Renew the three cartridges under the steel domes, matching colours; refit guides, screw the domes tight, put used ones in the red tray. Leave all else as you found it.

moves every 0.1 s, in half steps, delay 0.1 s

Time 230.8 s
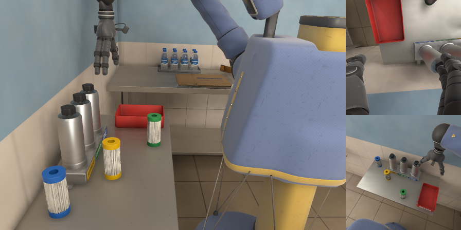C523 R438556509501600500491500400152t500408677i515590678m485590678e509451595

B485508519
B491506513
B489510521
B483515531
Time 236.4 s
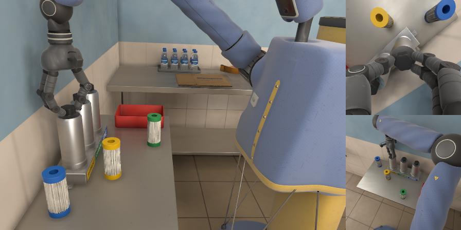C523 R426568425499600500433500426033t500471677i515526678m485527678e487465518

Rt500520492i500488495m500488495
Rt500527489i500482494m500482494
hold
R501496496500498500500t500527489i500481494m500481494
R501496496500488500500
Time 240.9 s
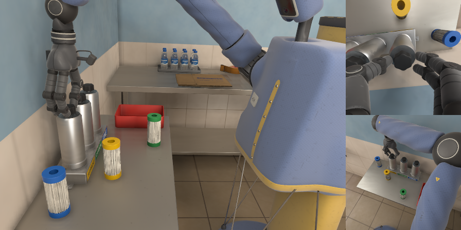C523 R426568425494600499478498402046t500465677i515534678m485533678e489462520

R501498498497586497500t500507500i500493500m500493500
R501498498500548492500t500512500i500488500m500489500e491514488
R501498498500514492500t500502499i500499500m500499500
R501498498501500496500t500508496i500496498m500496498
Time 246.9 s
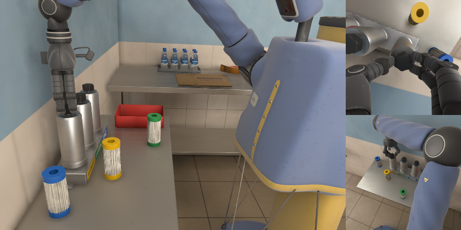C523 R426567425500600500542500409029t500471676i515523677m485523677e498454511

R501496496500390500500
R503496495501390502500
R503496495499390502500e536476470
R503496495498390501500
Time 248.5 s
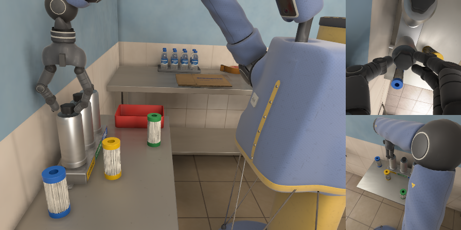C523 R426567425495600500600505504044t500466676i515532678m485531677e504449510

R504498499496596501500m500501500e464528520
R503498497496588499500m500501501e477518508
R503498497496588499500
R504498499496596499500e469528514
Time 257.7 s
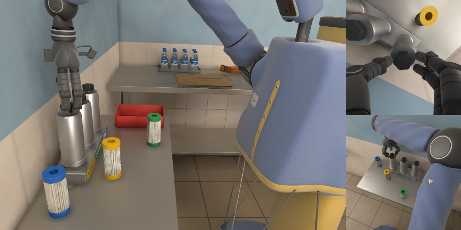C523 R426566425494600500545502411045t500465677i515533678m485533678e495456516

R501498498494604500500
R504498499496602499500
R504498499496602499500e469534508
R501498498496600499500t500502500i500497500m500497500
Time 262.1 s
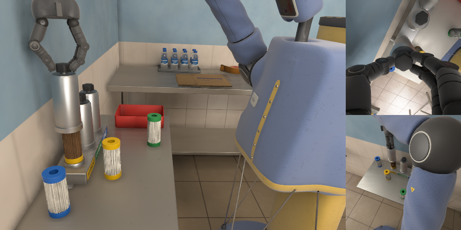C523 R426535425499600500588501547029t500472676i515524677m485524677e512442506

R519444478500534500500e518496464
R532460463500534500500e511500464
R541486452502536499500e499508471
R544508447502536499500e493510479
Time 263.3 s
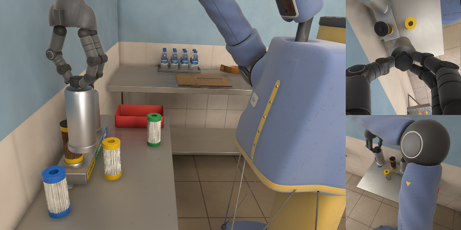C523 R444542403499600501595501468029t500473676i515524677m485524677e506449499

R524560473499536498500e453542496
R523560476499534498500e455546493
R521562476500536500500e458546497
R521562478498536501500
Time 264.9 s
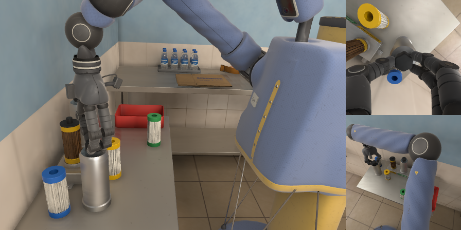C523 R453578392499600500562500421029t500473676i515524677m485524677e485472497

R504496499
hold
hold
hold
R502500499500504500500t500521492i500485495m500485495
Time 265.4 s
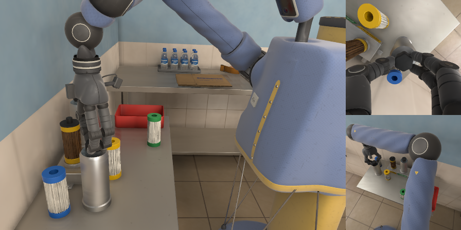C523 R453578392500600500562500421029t500473676i515524677m485524677e485471498

R502502499500508500500t500507498i500495499m500495499
Rt500499500i500501500m500501500
R503498497t500498500i500502500m500502500
R503482497t500497500i500503500m500503500
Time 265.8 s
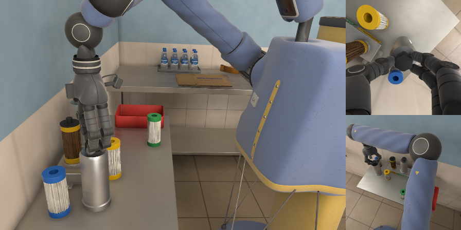C523 R453578393500600499559500419031t500471676i515525678m485525678e484472498

R502464501t500497500i500504500m500504500e525470493
R498458517500502500500t500494500i500508500m500507500e534456505
R491464537500504500500e521466525
R475476562500508500500t500497500
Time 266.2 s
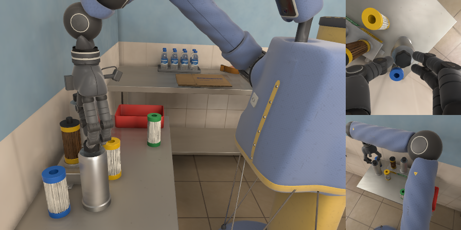C523 R453573394500600500559500419040t500467676i515529678m485530678e489466498

R457486580500510500500t500497500i500505500m500505500
R447492582500508500500t500490500i500511500m500511500
R442494577502508499500
R435496569502508499500e493504535
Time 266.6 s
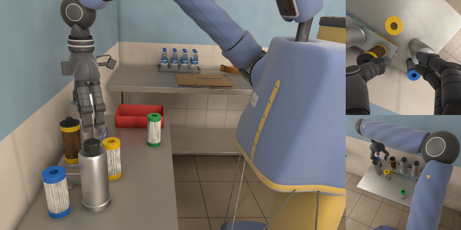C523 R444569410500600499554499416054t500461676i515537678m485537678e488464512

R431498559502508501500e494506524
R437498545502508501500e492508510
R450500530501506502500e492510502
R474498513
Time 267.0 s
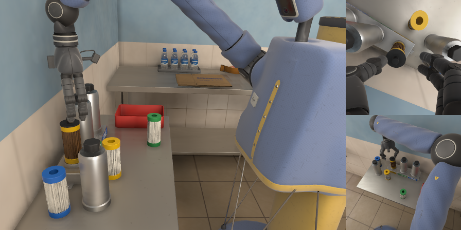C523 R430569423500600500549500413067t500454676i515544678m485544678e487465518

R495498503
hold
hold
hold
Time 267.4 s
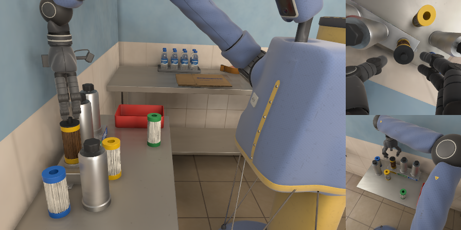C523 R426569425499600500548500412067t500454676i515544678m485544678e486465519

hold
hold
R502498499
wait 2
R501498498
hold
R501506498
R502520499
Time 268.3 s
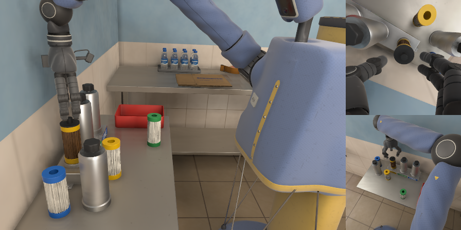C523 R426570425499600500548500412067t500454676i515544678m485544678e486465518

R502538499
R502552499
R501548498
R501530498
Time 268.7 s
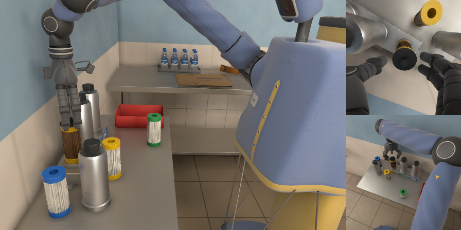C523 R426579425499600500548500412067t500454676i515544678m485544678e483470519

R503512497500500500500t500508500i500492500m500492500
R504504499t500512500i500488500m500488500
Rt500512500i500488500m500488500
Ri500494500m500494500
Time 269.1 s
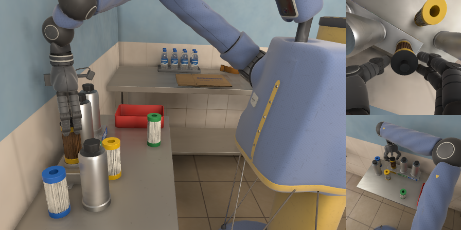C523 R426582425500600500548500412051t500462676i515536678m485536678e481472520

Rt500502500i500499500
Rt500507498i500495499m500495499
Rt500513497i500491498m500490498
R503484497t500513496i500490497m500490497
R503458497t500514496i500488497m500488497e514480490
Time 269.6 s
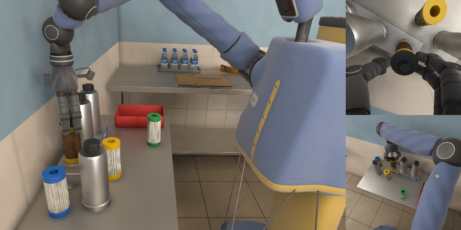C523 R426582425500600500548500412045t500466676i515533678m485533678e481472520

R515438509m500488497e523468502
R536430528e528462530
R556440549e528466559
R569454567e527470578
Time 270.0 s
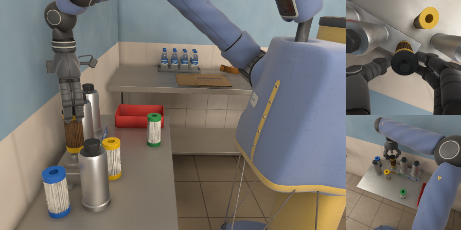C523 R429572428499600500548500412044t500467676i515533677m485533678e486465523

R574468576e527478588
R575478580e526484592
R571484583501500498500e527490594
R568490586e527494594
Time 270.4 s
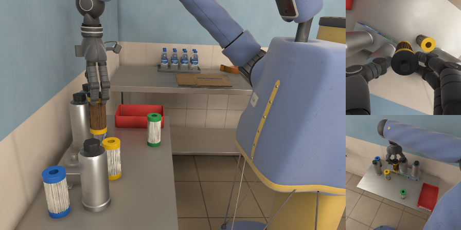C523 R444565444499600499548500412044t500467676i515533677m485533678e493459543

R567496590e530500598
R564498593e532504597
R560502594e534510599
R556504595e534514599
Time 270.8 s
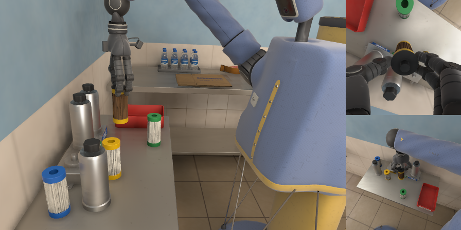C523 R458564464499600500548500412044t500467676i515533677m485533678e501458565

R552508598e538518598
R549510599e540522597
R545514600e542528599
R541516603e544532598
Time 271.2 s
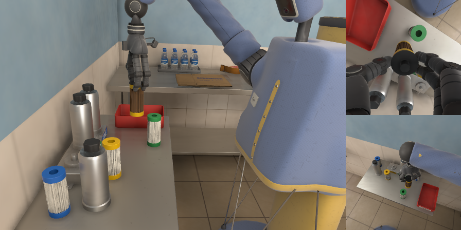C523 R469566485499600499548500412044t500467676i515533677m485533678e510462587

R537518602e546536596
R533520603e547542593
R529522604e551548592
R525524605e550554590
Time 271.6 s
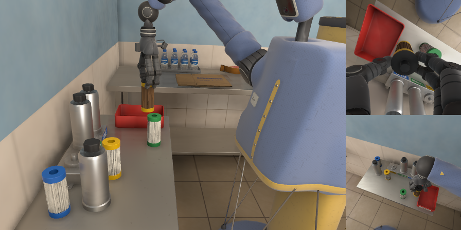C523 R477570508499600499548499412044t500467676i515533677m485533678e520470608

R518524594e545554579
R512520579e537548563
R507512552
R504504522
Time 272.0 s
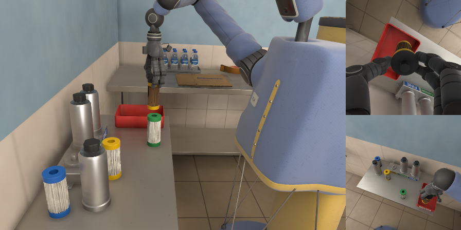C523 R482576530500600499548499412044t500467676i515533677m485533678e532482627

hold
hold
R505516497
R510536497
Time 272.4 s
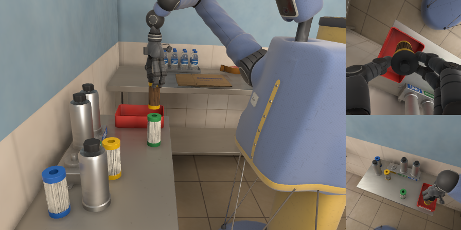C523 R482577531500600500548500412044t500467676i515533677m485533678e532482627

R508554498e486526508
R506560498e484528508
R503552497e484528508
R501538498
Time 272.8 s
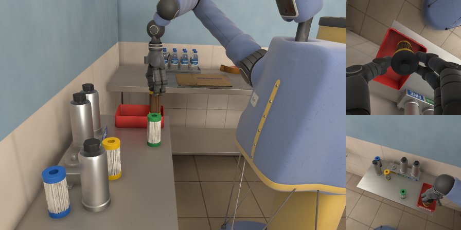C523 R483588531500600500548500412044t500467676i515533677m485533678e528486628

R504524499
R504510499
R503502497
R501498498
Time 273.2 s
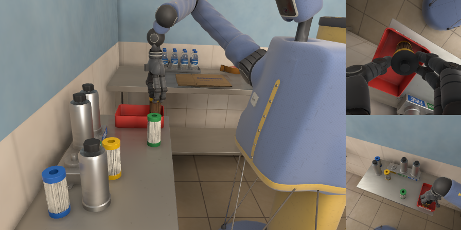C523 R483595531500600500548500412044t500467676i515533677m485533678e526489629

hold
hold
R501498498500504500500t500510497i500491498m500491498
R501498498500508500500t500504499i500497499m500497499
Rt500499500i500501500m500501500
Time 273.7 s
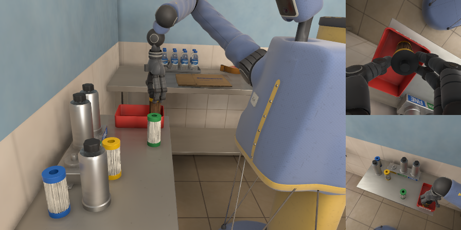C523 R483595531500600500547500412044t500466676i515533677m485533678e526489629

R504494499t500498500i500502500m500502500
R504472499t500497500i500503500m500503500
R501450498t500496500i500504500m500504500e519484501
R497448490t500491500i500509500m500509500e515476494
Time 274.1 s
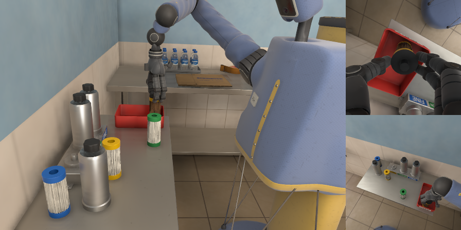C523 R483593531500600500544500410049t500464676i515535678m485535678e527489629

R494460479t500493500i500507500m500507500
R481474451
R470484423
R465492406e440462421
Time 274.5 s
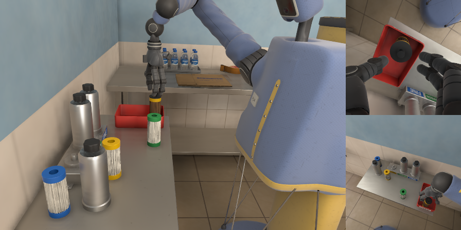C523 R480584526500600500545500410064t500456676i515543677m485542678e526482623

R466494401e441464416
R470496400e441474418
R472498400499498502500e441480418
R472500400e443484418
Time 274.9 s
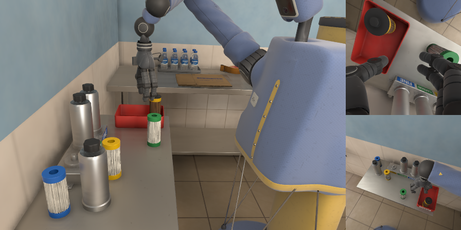C523 R473583505501600501544501410064t500456676i515543677m485543678e512473604

R473500397e447488417
R475500397498498501500e451492414
R477500396e453496415
R479500396e455498415
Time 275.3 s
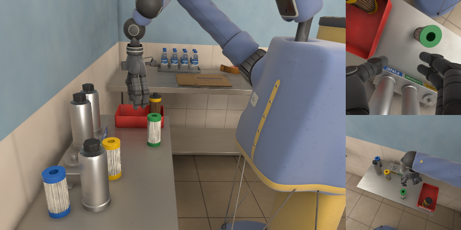C523 R466584484500600501546501411064t500456676i515543677m485543678e500469583

R480502398e459498414
R481502397e463500413
R483502395e466504410
R485502396498498501500e470506409
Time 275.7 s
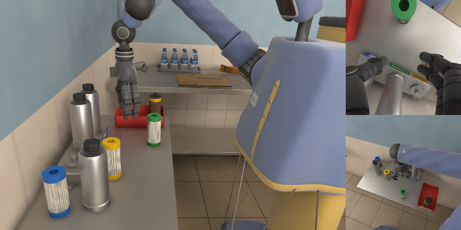C523 R461584461500600501546501411064t500456676i515543677m485543678e491467562

R487502396e472508410
R489500395e476508409
R492502399499498502500e480510408
R494502415e484510424
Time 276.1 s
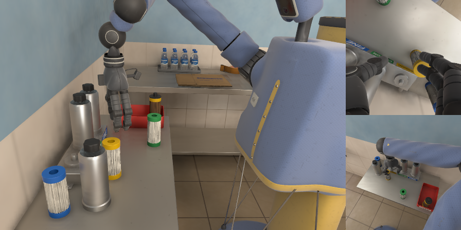C523 R458585438501600501547500412064t500456676i515543677m485543678e485468540

R497502435e489510443
R501500465
hold
hold
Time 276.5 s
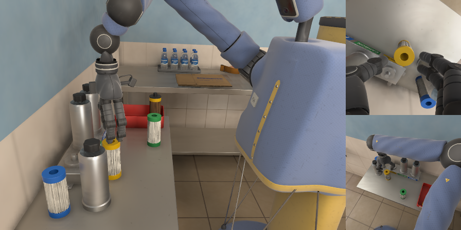C523 R456586424500600501547501412064t500456676i515543677m485543678e483469527

R502498499
R501502498
R502522499
R502542501
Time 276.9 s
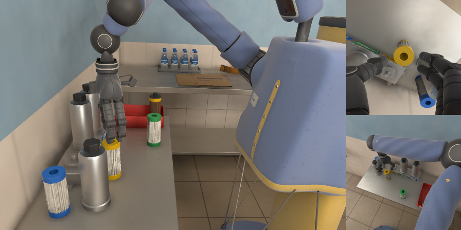C523 R456586424500600500547500412064t500456676i515543677m485543678e483469527

R501542502
R502528499t500504500i500496500m500496500
R501512498t500511500i500489500m500488500
R503502497t500512500i500489500
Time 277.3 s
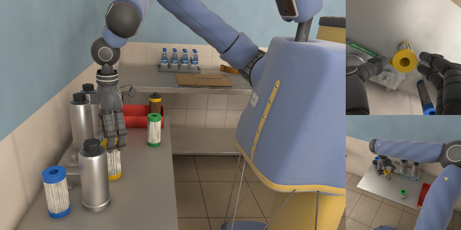C523 R456595425500600500547500412063t500456676i515543677m485542678e479474527

Rt500511500i500489500m500489500
R502498499t500502500i500499500m500499500
Rt500506498i500497499m500495498
Rt500512496i500493498m500490497
